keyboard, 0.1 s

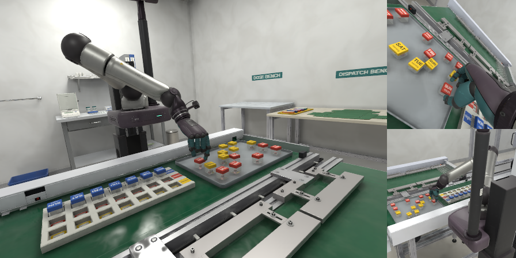R 4 234 657, 0 100 0, 69 0 -72, 25, tips 14 19 124, 15 75 126, 6 44 74, -10 40 66, -21 39 60. Base. Camera 286, -2 21 98, 100 8 0

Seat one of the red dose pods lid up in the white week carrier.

> f3
